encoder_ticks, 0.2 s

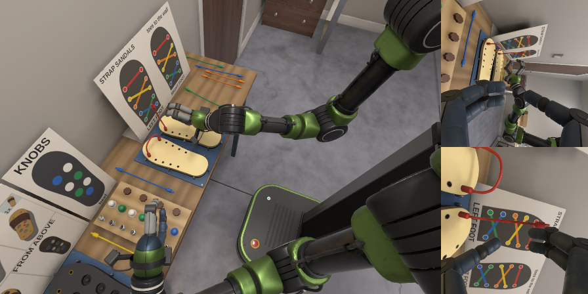R joints -32 1 109 -33 -73 15, 624 -25 959, 99 10 -6, 3 35 94, 39, tips 0 -29 130, 12 28 131, -12 27 131. L joints 42 5 105 120 -98 112, 479 275 1050, 41 -87 -27, 5 -27 96, 27, tips 0 22 129, 12 -21 131, -12 -21 131. Torso joints 589. Base. Camera 303 363 1586, 16 -46 -87, -93 -37 3
1689,2059,3293,1676,1220,2221,39,0,-29,130,12,28,131,-12,27,131,2521,2101,3247,3410,934,3320,27,0,22,129,12,-21,131,-12,-21,131,589,0,0,2048

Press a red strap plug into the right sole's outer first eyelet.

1637,2079,3242,1451,1182,2172,39,0,-29,130,12,28,131,-12,28,131,2521,2102,3247,3410,934,3320,27,0,23,129,12,-22,131,-12,-21,131,589,0,0,2048
